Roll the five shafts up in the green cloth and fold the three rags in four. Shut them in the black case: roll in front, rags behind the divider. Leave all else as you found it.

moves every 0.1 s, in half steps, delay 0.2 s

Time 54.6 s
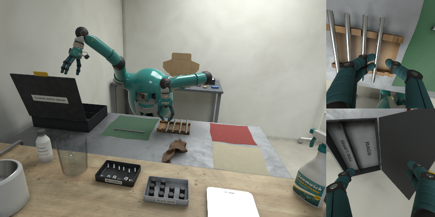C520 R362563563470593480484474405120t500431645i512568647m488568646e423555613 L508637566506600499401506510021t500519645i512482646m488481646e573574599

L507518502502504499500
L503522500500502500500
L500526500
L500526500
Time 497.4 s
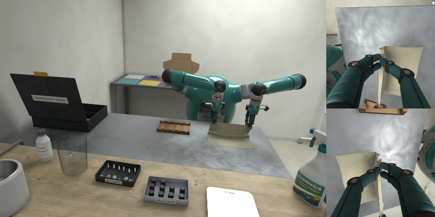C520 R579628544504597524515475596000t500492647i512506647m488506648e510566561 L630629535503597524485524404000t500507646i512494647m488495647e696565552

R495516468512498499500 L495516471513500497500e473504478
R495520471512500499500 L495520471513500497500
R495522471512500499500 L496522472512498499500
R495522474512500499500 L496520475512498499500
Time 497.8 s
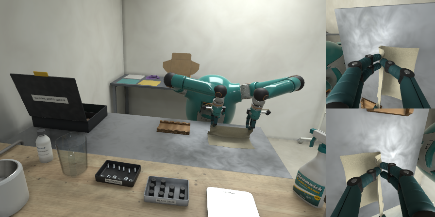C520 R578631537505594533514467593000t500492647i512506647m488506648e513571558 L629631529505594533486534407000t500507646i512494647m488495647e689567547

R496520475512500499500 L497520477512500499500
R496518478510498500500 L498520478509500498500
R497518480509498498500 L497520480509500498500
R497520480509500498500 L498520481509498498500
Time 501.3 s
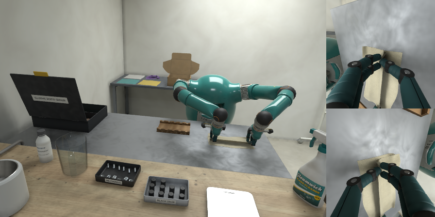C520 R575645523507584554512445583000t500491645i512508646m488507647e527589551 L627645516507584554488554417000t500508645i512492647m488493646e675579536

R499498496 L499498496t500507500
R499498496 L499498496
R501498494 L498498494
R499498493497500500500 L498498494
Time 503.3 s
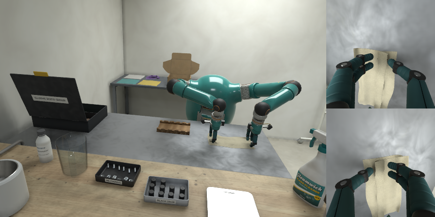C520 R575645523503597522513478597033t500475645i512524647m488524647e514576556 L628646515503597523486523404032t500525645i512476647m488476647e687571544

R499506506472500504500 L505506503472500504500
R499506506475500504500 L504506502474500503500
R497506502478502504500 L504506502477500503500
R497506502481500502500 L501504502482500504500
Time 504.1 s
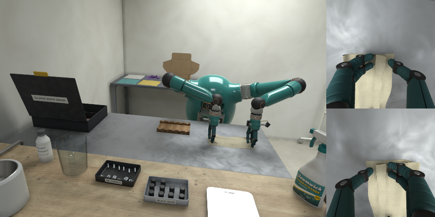C520 R574647524499600491514509599033t500475645i512524647m488524647e509570560 L629648516499600491486491401032t500525645i512476647m488476647e696570550

R500500497 L499500498
R499500496 L499500496
R499502496 L498500494
R499502496 L498500494
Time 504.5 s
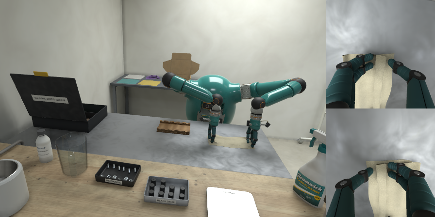C520 R574647524499600491514509599033t500475645i512524647m488524647e510570560 L629648516499600491486491401032t500525645i512476647m488476647e696570550

R499500493 L499500493
L499500493
R499498496 L499500496
R499498496 L499498496
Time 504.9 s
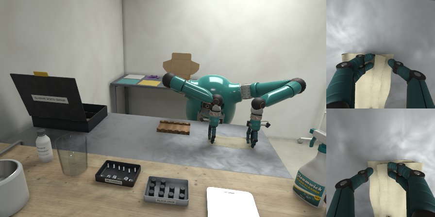C520 R573648522499600491514509599033t500475645i512524647m488524647e510570560 L629648514499600491486491401032t500525645i512476647m488476647e695570549

R499496496 L499496496
R500494497 L500494497
R500494497 L499494498
R500494497 L499494498
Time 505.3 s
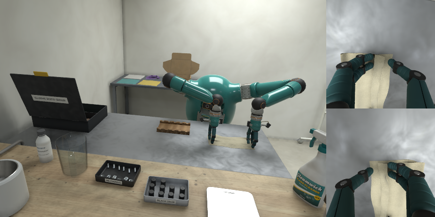C520 R573647522499600491514509599033t500475645i512524647m488524647e510570560 L629648513499600491486491401032t500525645i512476647m488476647e695570549

R499494496 L499494496
R499494496 L499496496
R499496496 L499496496
R498496494 L499496496
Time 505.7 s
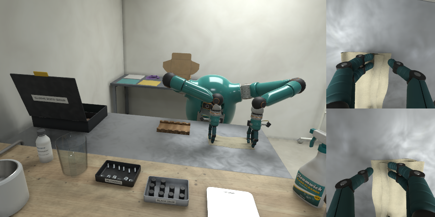C520 R573646521499600491514509599033t500475645i512524647m488524647e510570560 L628646513499600491486491401032t500525645i512476647m488476647e695570549

R498496494 L499496496
L499498496
L500498497
R500500500
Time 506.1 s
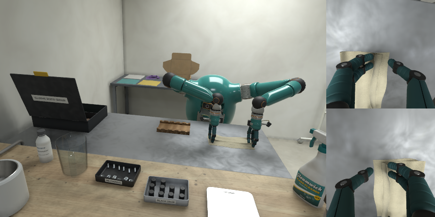C520 R573645520499600491514509599033t500475645i512524647m488524647e510570560 L628646512499600491486491401032t500525645i512476647m488476647e695569549

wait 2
Rt500505500i500495500m500494500 L499502498t500495500i500505500m500506500
R500502500
Rt500505500i500495500m500494500 L500504500t500495500i500505500m500506500
R500504500t500505500i500495500m500494500 Lt500495500i500505500m500506500
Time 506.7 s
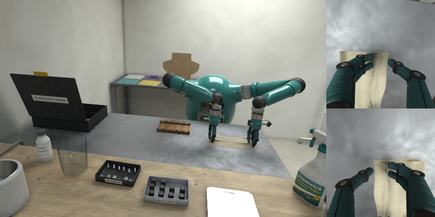C520 R573645520499600491514509599028t500477645i512522647m488522647e510570560 L628646511499600491486491401028t500523645i512478647m488478647e694569549

Rt500505500i500495500m500494500 L502502499t500495500i500505500m500506500
R500504500t500505500i500495500m500494500 L500502497t500495500i500505500m500506500
Rt500505500i500495500m500494500 Lt500495500i500505500m500506500
Rt500505500i500495500m500494500 Lt500495500i500505500m500506500
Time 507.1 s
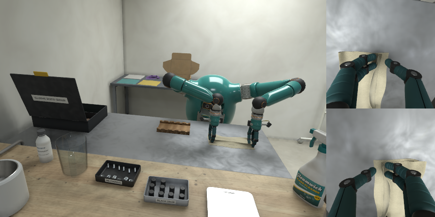C520 R573645520499600491514509599015t500483645i512516647m488515647e510570560 L628646511499600491486491401015t500517645i512484647m488485647e694570549

Rt500505500i500495500m500494500 Lt500495500i500505500m500506499
Rt500505500i500495500m500494499 Lt500495500i500505500m500506499
Rt500505500i500495500m500494499 Lt500495500i500505500m500506500
Rt500505500i500495500m500494500 Lt500495500i500505500m500505500
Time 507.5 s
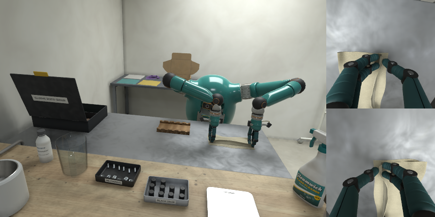C520 R573646520499600491514509599003t500489645i512510647m488508647e510570560 L628646511499600491486491401003t500511645i512489647m488492647e694570549

Rt500505500i500495500m500495500 Lt500495500i500505500m500505500
Rt500505500i500494500 Lt500494500i500505500
Rt500506499i500494499 Lt500494499i500506499
Rt500506497i500496498m500494497 Lt500495498i500504499m500506498
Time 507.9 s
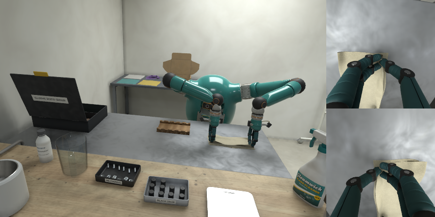C520 R573646520499600491514509599000t500493646i512506647m488504648e510570560 L628646511499600491486491401000t500507646i512494647m488496648e694570549

Rt500507497i500495498m500492497 Lt500492496i500506497m500508497
hold
Rt500507497i500495498
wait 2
R499500496506500498500t500505497i500497498m500495497 L500502497506500498500t500495497i500503498m500505497
R499500493510500497500t500497498i500505499m500504498 L499502493512500499500t500504499i500495500m500496499
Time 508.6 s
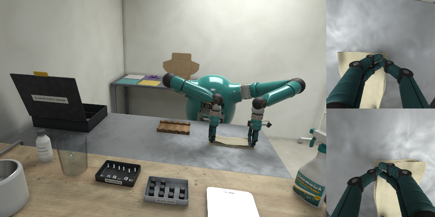C520 R573646520499600491514509599000t500493647i512504647m488503648e510570560 L628646511499600491486491401000t500506647i512496647m488496648e694570549

R498502491512500499500t500488499i500514499m500514499 L497502490512500499500t500513499i500486500m500486499e484500490
R499502488510500500500t500485500i500517500m500517500 L497502490510500500500t500516499i500484500m500483499e483496491
R499504488507500499500t500487500m500514500 L499502488i500487500
R497504487t500494500 L499500488502500499500t500506500i500493500
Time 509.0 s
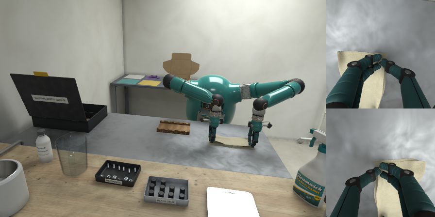C520 R573646518500600498514502599007t500487645i512511646m488510646e511573558 L628647510500600498486498401007t500513646i512488647m488489647e691570547

R497504487 L499502488
R496502485 L497504487
R498502484 L497504487
R499502486 L497502487
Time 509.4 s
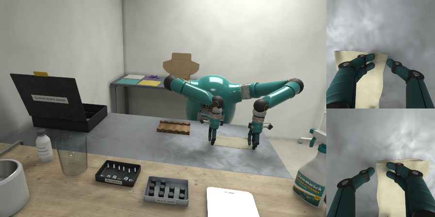C520 R572647516500600500514500599026t500478645i512521647m488521646e512574558 L628647507500600500486500401026t500522645i512479647m488479646e689570545

R499502486 L499502486
R498502484 L497502487
R498502484 L497500487
R496500485 L497500487
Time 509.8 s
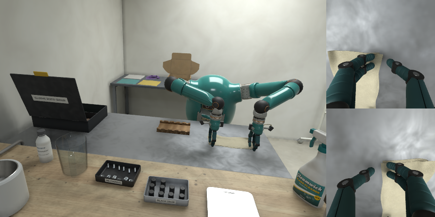C520 R572647512500600500514500599027t500478645i512521647m488521646e514575557 L627648504500600500486500401026t500522645i512479647m488479646e688571544

R497500487 L499500488
R500498490 L499498488
R501492494 L500492490
R502482499e505484503 L502482493
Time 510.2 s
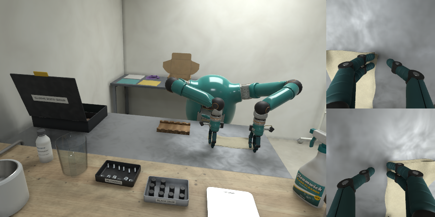C520 R571647509500600500514500599027t500478645i512521647m488521646e515576556 L627648502500600500486500401026t500522645i512479647m488479646e686571543

R502470499 L505472496
R503464500500498500500 L509464498
R507464505500494500500 L513462500501500502500
R511466511500488500500 L517462505
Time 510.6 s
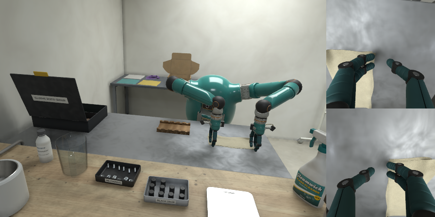C520 R571642509500600500514500599027t500478645i512521647m488521646e515573557 L627643500500600500486500401026t500522645i512479647m488479646e687570544

R519466521500478500500 L521460514500500503500
R525466529500470500500 L524458522501500504500
R526466533500466500500 L526458523501500504500
R527468535500466500500 L526460523501500504500
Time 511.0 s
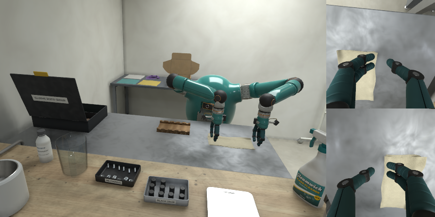C520 R574635512500600500502500600027t500478645i512521647m488521646e516569558 L631635502498600500486500401026t500522645i512479647m488479646e692568548

R523474530500470500500 L523464520
R521478524500474500500 L520472515502500503500e519488521
R513488513 L510486510
R504496505500496500500
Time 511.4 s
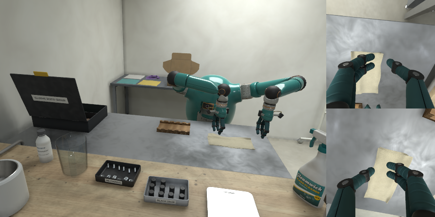C520 R580629519500600500478500598027t500478645i512521647m488521646e517566559 L636626507496600500486500401026t500522645i512479647m488479646e698566554

hold
R499500498 L500500500
R502500499500498500500t500496500i500504500m500504500 L503498500
R506500501500492500500t500487500i500512500m500513500 L507496502
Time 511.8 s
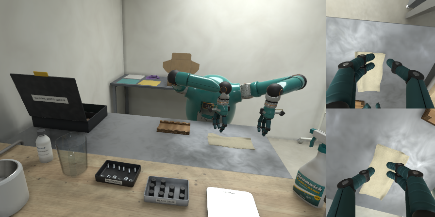C520 R581628520500600500474500597027t500478645i512521647m488521646e517566559 L637625507495600501486500401026t500522645i512479647m488479646e698565554

R511500504500484500500t500480500i500520500m500520500 L511492501498500501500
R514500505500478500500t500478500i500523500m500523500 L515490503500500503500
R517500505500474500500 L517488505
R517500505500472500500 L518486506501502502500
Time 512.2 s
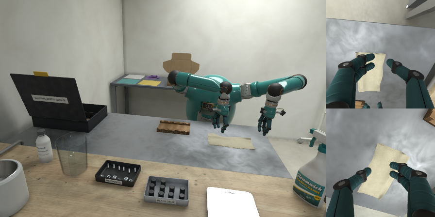C520 R582628520500600500466500594056t500463646i512535647m488535647e519566559 L639624508494600501486500401026t500522645i512479647m488479646e700565556

R518500506500472500500 L519486505500502503500
R519500505500470500500 L522486506
R519500505500470500500t500499500 L522486506501502502500
R521500507500470500500 L519488505502502503500
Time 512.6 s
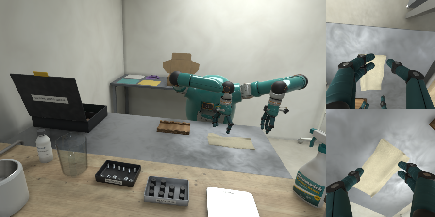C520 R586628521500600500447500585079t500452646i512548647m488548647e521567558 L643621509492600501486500401026t500522645i512479647m488479646e704566559

R521502507500470500500 L518488506
R519502505500472500500 L516488508500500503500
R518502506500472500500 L513488507500500503500
R518504506500472500500 L513490507501500504500
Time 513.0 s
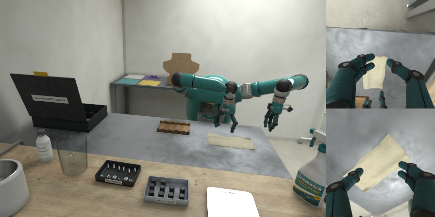C520 R590628523500600500430500571080t500451646i512548647m488548647e525568557 L647618510491600502485500401026t500522645i512479647m488479646e707566562

R519506505500470500500 L513490507501502504500
R519510505500470500500 L513490507
R521514507500468500500 L512490509500500503500
R521516507500470500500 L509492508501500504500
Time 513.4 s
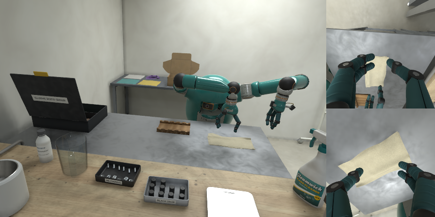C520 R595629524500600500416500554080t500451646i512548647m488548647e528570556 L650616512488599502484500401026t500522645i512479647m488479646e709567564

R519518505500470500500 L511492507501502504500
R519518505500472500500 L511492507501502504500
R517516505500474500500 L509492505
R514514505500478500500e512504499 L508492507500500503500
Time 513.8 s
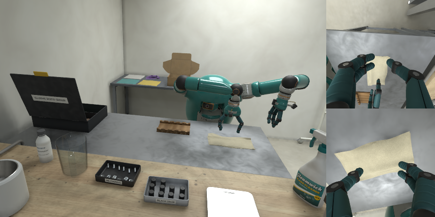C520 R599632525500600500406500533080t500451646i512548647m488548647e531573554 L652614514485599502483500401026t500522645i512479647m488479646e712568567

R512512503499482498500 L507494505
R507506502499488498500 L505496503501500502500
hold
R500500500
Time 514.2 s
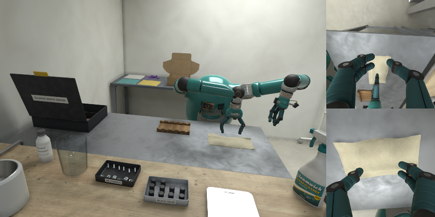C520 R602635526500600500402500519080t500451646i512548647m488548647e533574554 L654613515483599502483500401026t500522645i512479647m488479646e713569568

hold
hold
hold
R499512498
R499526496
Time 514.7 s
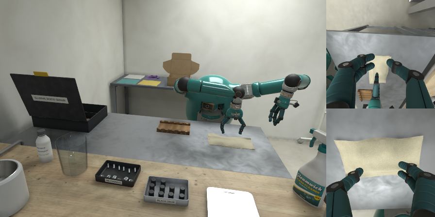C520 R602635526500600500402500518080t500451646i512548647m488548647e533574554 L654613515483598503483500401026t500522645i512479647m488479646e713569568

R499536496
R500538497
R500536497
R500530497
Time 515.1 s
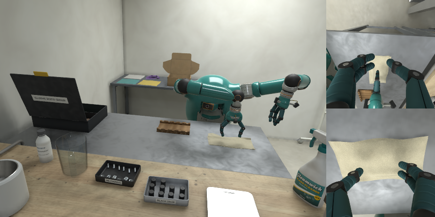C520 R602642525500600500402500518080t500451646i512548647m488548647e533578553 L654613515483598503483500401026t500522645i512479647m488479646e713569568

R499524498
R499520498
R500516500
R500512500
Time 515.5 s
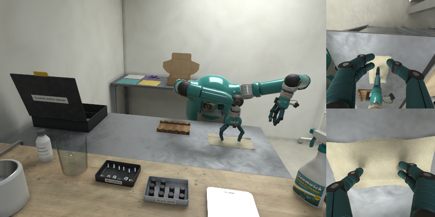C520 R602648525500600500402500518080t500451646i512548647m488548647e533581552 L654613515483598503483500401026t500522645i512479647m488479646e713569568

R500506500
hold
hold
Rt500508500i500492500m500491500
Rt500512500i500488500m500488500
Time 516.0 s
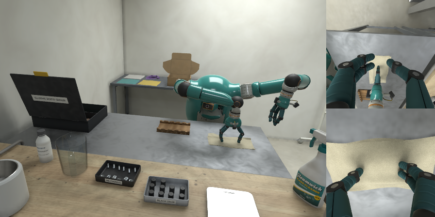C520 R602649525500600499402500518080t500451646i512548647m488548646e533581552 L654613515483598503483500401026t500522645i512479647m488479646e713569568

Ri500488500m500488500
Rt500509500i500488500m500488500
Rt500507500i500493500m500493500
Rt500504499i500497500m500497500
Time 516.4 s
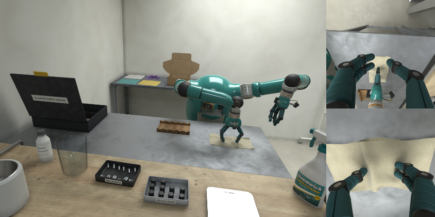C520 R602649525500600499402500518057t500463646i512537647m488536646e533581552 L654613515483598503483500401026t500522645i512479647m488479646e713569568

Rt500508498i500495499m500495499
Rt500508498i500493499m500494499
Rt500507499m500494499
Rt500505500i500494500m500494500
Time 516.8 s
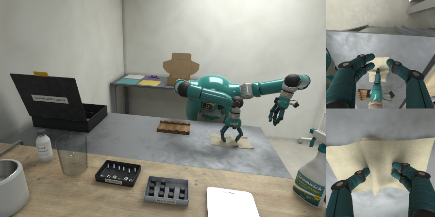C520 R602649525500600500402500518042t500471644i512531646m488530646e533581552 L654613515483598503483500401026t500522645i512479647m488479646e713569568

Rt500505500i500495500m500495500
Ri500496500m500495500
Ri500497500
hold
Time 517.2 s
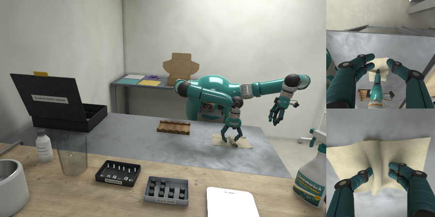C520 R602649525500600500402500518030t500477644i512525646m488524645e533582552 L654613515483598503483500401026t500522645i512479647m488479646e713569568

Rt500500501m500500501
Rt500499501i500500501
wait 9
Rt500499500
hold
hold
Rt500502500i500498500m500498500
Rt500506499i500496499m500496499
Rt500507498i500495499m500495499
Ri500495499m500495499
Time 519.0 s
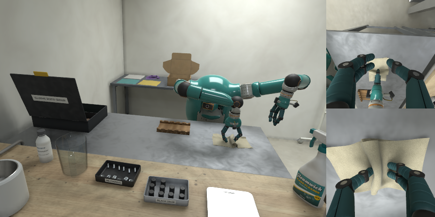C520 R602649525500600500402500518028t500477645i512522646m488522646e533581552 L654613515483598503483500401026t500522645i512479647m488479646e713569568

Rt500504499
Ri500497500m500497500
Rt500503500
Ri500497500m500497500
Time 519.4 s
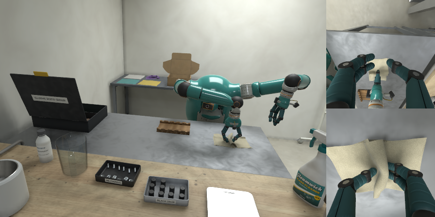C520 R602649525500600500402500518016t500484643i512517645m488517645e533582552 L654613515483598503483500401026t500522645i512479647m488479646e713569568

Rt500502500
Rt500502500i500497500m500497500
Rt500503500
Ri500498500m500498500
Rt500503500i500497500m500497500
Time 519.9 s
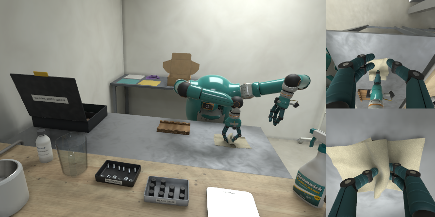C520 R602649525500600500402500518010t500487643i512514645m488513645e533582552 L654613515483598503483500401026t500522645i512479647m488479646e713569568

hold
Rt500503499i500497499m500497499
Rt500503499i500497499m500497499
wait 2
Rt500502500
Rt500504498i500497499m500497499
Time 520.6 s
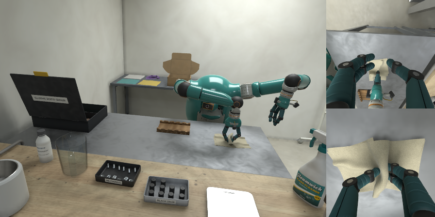C520 R602649525500600500402500518002t500491643i512510645m488510645e533582552 L654613515483598503483500401026t500522645i512479647m488479646e713569568

Rt500505498i500496499m500496499
hold
hold
Rm500496499
Rt500505498i500496499
hold
hold
Rm500496499
Rt500506498
hold
Rm500495498
Ri500496499
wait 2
Ri500495498
R500498500
R500490500
R500482500
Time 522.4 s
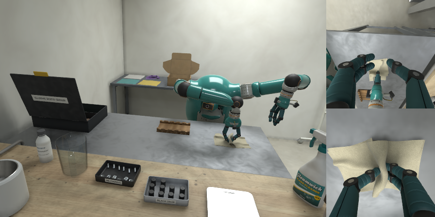C520 R602649525500600500402500518000t500491643i512509645m488509645e533581552 L654613515483598503483500401026t500522645i512479647m488479646e713569568

R500476500
R500472500t500506498
R500472500
R500472500
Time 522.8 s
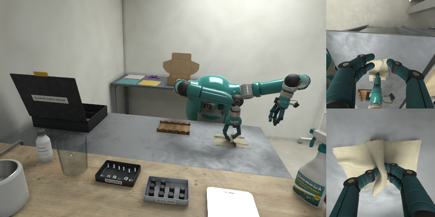C520 R602645525500600500402500518000t500492643i512508645m488509645e532579553 L654613515483598503483500401026t500522645i512479647m488479646e713569568

R500470500m500494498
R500468500t500507497
R500466500
R498466501
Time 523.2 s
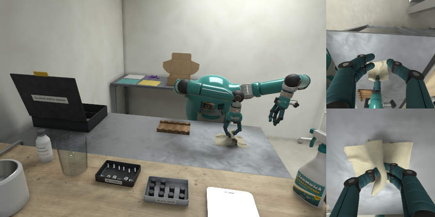C520 R602638525500600500402500518000t500492644i512508645m488509645e533576553 L654613515483598503483500401026t500522645i512479647m488479646e713569568

R497464502501502502500
R495462504
R492460503500502500500
R489458506500504500500
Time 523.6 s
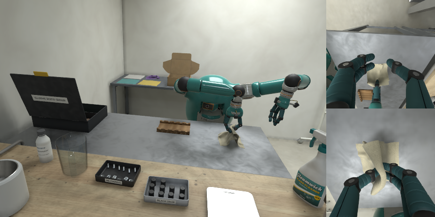C520 R601631525500600500402500519000t500492644i512508645m488509645e533572555 L654613515483598503483500401026t500522645i512479647m488479646e713569568

R488458507500506500500e489472511
R488460507500506500500e487472513
R486462508500506500500
R481464512500508500500
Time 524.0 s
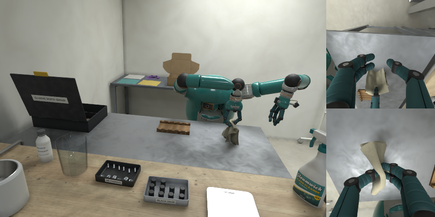C520 R599622527500600500402500522000t500492644i512508645m488509645e530567557 L654613515483598503483500401026t500522645i512479647m488479646e713568568

R475464514500514500500
R468464517501520502500
R460464521501524502500
R458466520500528500500
